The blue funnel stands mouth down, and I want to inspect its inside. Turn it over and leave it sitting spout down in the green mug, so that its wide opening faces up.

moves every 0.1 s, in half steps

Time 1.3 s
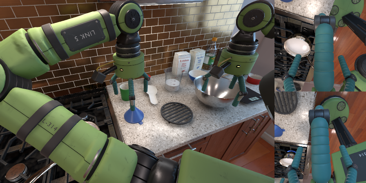C535 R568569339500600500591500458102e617529291 L493566335500600500591500458102e436528298

L500500500500500500464
L499502523500496500500
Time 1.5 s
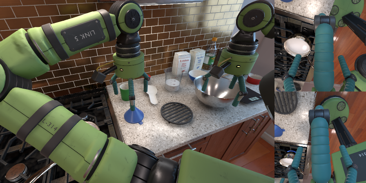C535 R568569339500600500591500458102e617529291 L493566335500600500591500458098e436528298

L498508560500490500500
L496518597500484500500
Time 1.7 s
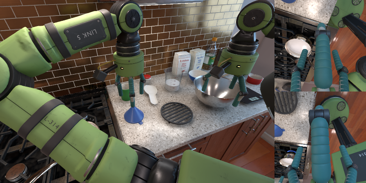C535 R568569338500600500591500458102e617529291 L492567340500600500592500461066e437528299

L494532624500480500500
L493548634500478500500
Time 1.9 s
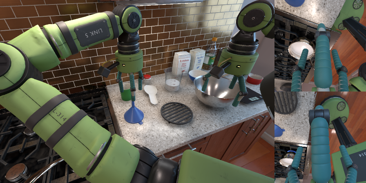C535 R568569339500600500591500458102e617529291 L492569350500600499594499466066e440527304

L493562634502476501500
L493574630502476501500
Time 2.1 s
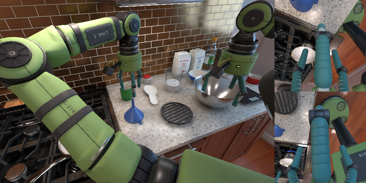C535 R568569339500600500591500458102e617529291 L491574361500600499596500472066e443526309

L493584622502476501500
L495596616502474501500
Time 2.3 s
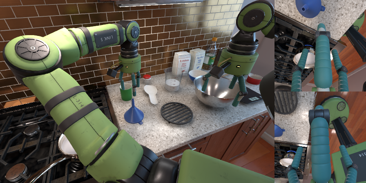C535 R568569339500600500591500458102e617529291 L491579368500600499597500477066e446527315

L495604608502474501500
L496608591504474501500
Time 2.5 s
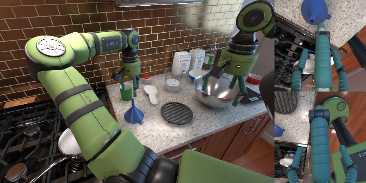C535 R568569339500600500591500458102e617529291 L491588377500600499599500484066e450528321

L497606570504476499500
L499584544504480499500e519518533
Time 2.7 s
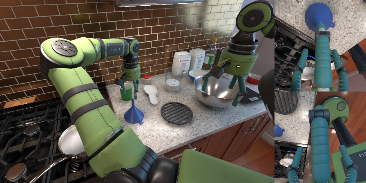C535 R569569339500600500591500458102e617529291 L490599385500600499600500493066e452531326

L499550523503488499500
L499520508
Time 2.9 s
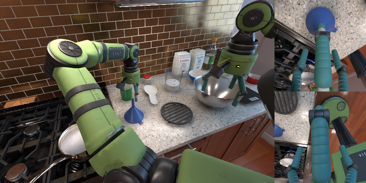C535 R568569339500600500591500458102e617529291 L490603387500600500600500496066e454532328

hold
hold
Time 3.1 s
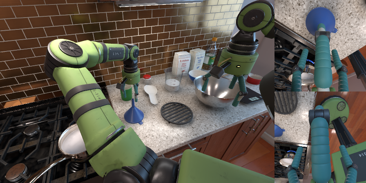C535 R568569339500600500591500458102e617529291 L490603387500600500600500497066e454532329

hold
L501536498
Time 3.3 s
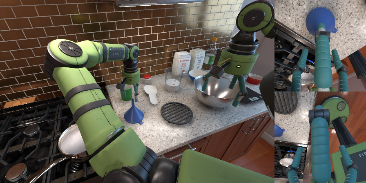C535 R568569339500600500591500458102e617529291 L490603387500600500600500497066e454532328

L501570496
L499588496
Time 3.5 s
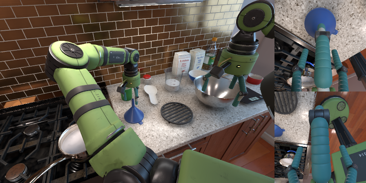C535 R569569339500600500591500458102e617529291 L490609386500600500600500497066e454533329

L499578497
L500548500
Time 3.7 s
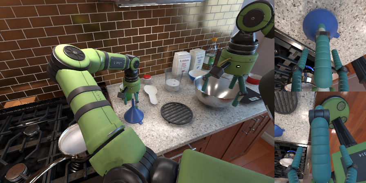C535 R568569339500600500591500458102e617529291 L490614386500600500600500497066e453535331

L501524498
hold
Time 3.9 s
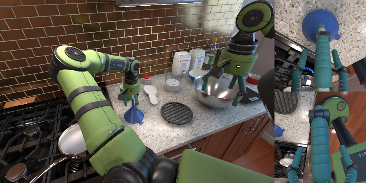C535 R568569339500600500591500458102e617529291 L490617386500600500600500497066e453536332

hold
hold
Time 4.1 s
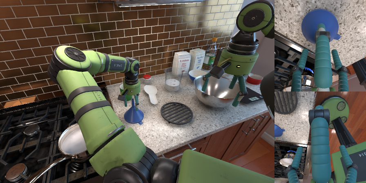C535 R568569339500600500591500458102e617529291 L490617386500600500600500497066e453536331

hold
R500500500500500500460 L499500502500500500460
R500500500500500500460 L500500500500500500460
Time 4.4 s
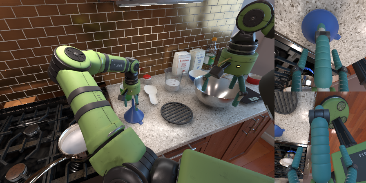C535 R568569339500600500591500458102e617529291 L490617386500600500600500497065e453536331

R500500500500500500460 L500500500500500500460
R500500500500500500460 L500500500500500500460
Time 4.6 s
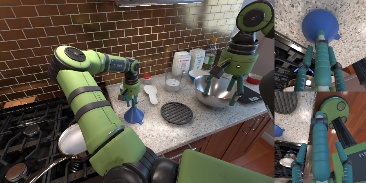C535 R568569339500600500591500458070e617529291 L490617386500600500600500497029e453536331

R500500500500500500475 L500500500500500500471
hold
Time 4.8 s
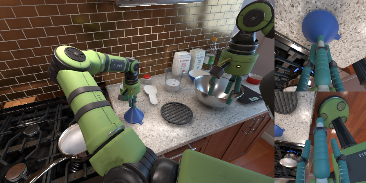C535 R568569339500600500591500458048e617529291 L490617386500600500600500497017e453536331

hold
hold
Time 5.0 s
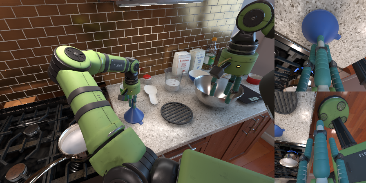C535 R568569339500600500591500458046e617529291 L490617386500600500600500497017e453536331

R501498509503500505500 L500488500499500497500
R504492522508498513500 L502466501497498491500
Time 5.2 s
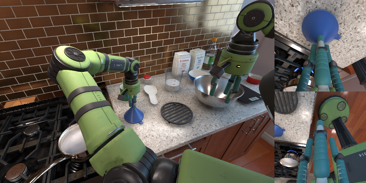C535 R568568339499600501591501458046e617529291 L490617386501600500600499497017e453536331

R504488535514496521500 L504444501493494481500
R503486543517496526500 L508430501489488469500
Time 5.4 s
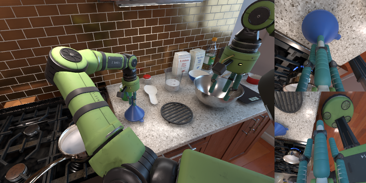C535 R569568342493600505591509459046e619530291 L490612386506600498600494499017e452536330

R499486548520496529500 L513426500485484462500
R496486551521496532500 L515426500482484457500
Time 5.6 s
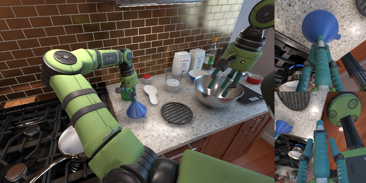C535 R569567345486599509590516460046e621532291 L491607386515599496599486502017e449538329

R490488551521494532500 L514430502483484455500
R487488548521494532500 L518432504483484455500
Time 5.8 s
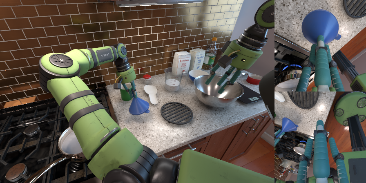C535 R568565350475596515589529464046e624534291 L493600386530595491595470509017e447539328

R483490547521496532500 L520436504483482455500
R482490545521496532500 L520440504481484454500
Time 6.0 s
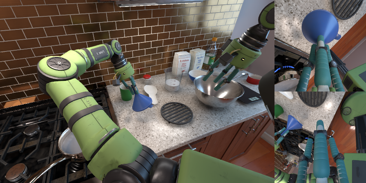C535 R567564354467592521586539467046e626536291 L494595387543590488590459516017e446541328

R478494543521496532500 L522444505481484454500
R474494542521494534500 L523448505483484453500
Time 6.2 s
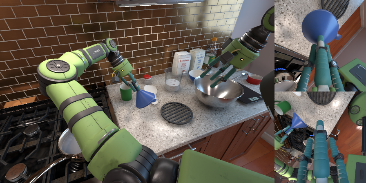C535 R565564358458587525583548471046e628539292 L496590387555583486583449522017e445543328

R471496539521494534500 L525450506483482455500
R469496538523494534500 L525454508483482455500
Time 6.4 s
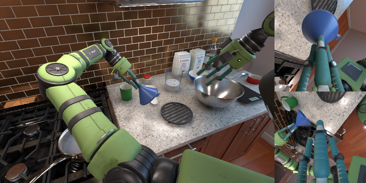C535 R563564360452583528579555474046e630542292 L498587387563576485577442527017e443545328

R468498536523496533500 L525456508483482455500
R466498535521496532500 L525460508483482453500
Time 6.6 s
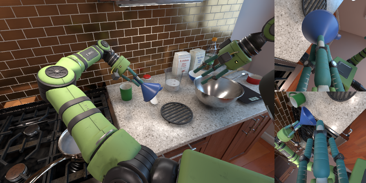C535 R560563364442574534573566480046e632546293 L500582388575565485565433535017e443548328

R463500532521496532500 L525464508483482453500
R461500532521496532500e512546508 L525466508483484453500
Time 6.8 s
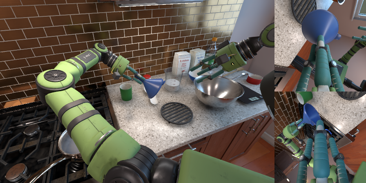C535 R557563366437569536568571484046e633550294 L502580389582556486556428540017e441550328

R461500530521494532500e510548509 L524470510483484455500
R460500527521494534500e507554511 L526472510483484455500
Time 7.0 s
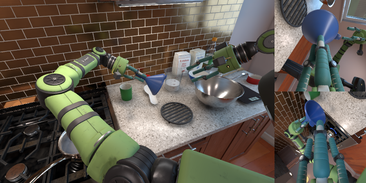C535 R554563369431561539562578489046e634554294 L504578389589544488545423546017e440553328

R461500525521494534500e505556510 L526476510483482455500
R459502523521496534500e503562511 L526480510483482455500
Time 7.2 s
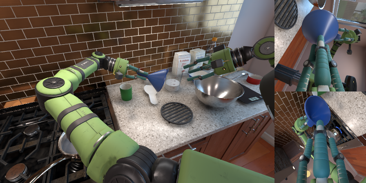C535 R551563371424551541554584495046e634558295 L506576390594532490533421552017e439556327

R457502522521496532500e499564510 L524480510483482455500
R456502520521496532500e494570511 L522484509483482455500
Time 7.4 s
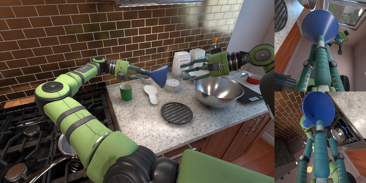C535 R547563373419539543544590502046e634563296 L509573391599516495516420558017e437559326

R459502516520496529500e490566512 L520488509484484457500
R465504512517496526500e488560511 L517492507485486462500e490524493
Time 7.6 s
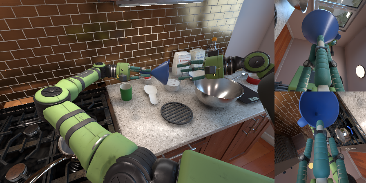C535 R543564374415530544537593508046e633569297 L510573392600504499504422562017e436562325

R474500509512496521500e489544507 L513494506490490472500e494514494
R486502504508498513500 Le495512496
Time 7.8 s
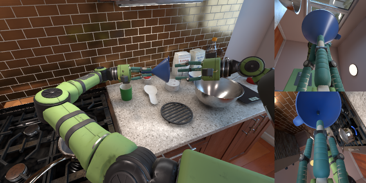C535 R541564375414525544532594511046e632573298 L511572392600497501497423564017e435564325

hold
hold
